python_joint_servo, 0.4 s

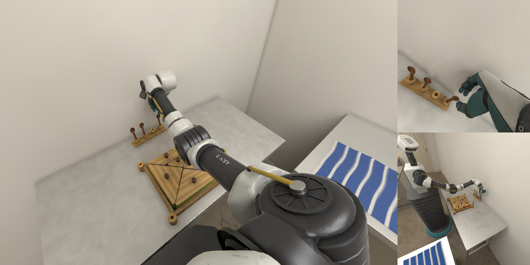R joints 56 10 50 12 -70 -11, 694 -314 1010, 0 0 -100, 100 7 0, 20, tips 15 30 125, 23 64 126, 7 64 126, -10 41 66, -21 39 60. Torso joints 427. Base. Head -40 46. Camera 57 -56 1530, 53 -44 -72, -64 -77 0
arm.servo_j([0.973, 0.167, 0.876, 0.214, -1.218, -0.190])
arm.gripper.move(0.020)
arm.move_thumb(0.015, 0.030, 0.125)
arm.move_index(0.023, 0.064, 0.126)
arm.move_middle(0.007, 0.064, 0.126)
arm.move_ring(-0.010, 0.041, 0.066)
arm.move_little(-0.021, 0.039, 0.060)
torso.move(0.427)
base.move(0.000, 0.000, 0.000)
head.move(-0.698, 0.803)

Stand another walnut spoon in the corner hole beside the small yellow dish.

arm.servo_j([0.995, 0.161, 0.757, 0.218, -1.111, -0.211])
arm.gripper.move(0.017)
arm.move_thumb(0.015, 0.032, 0.125)
arm.move_index(0.023, 0.061, 0.126)
arm.move_middle(0.007, 0.061, 0.126)
arm.move_ring(-0.010, 0.041, 0.065)
arm.move_little(-0.022, 0.039, 0.059)
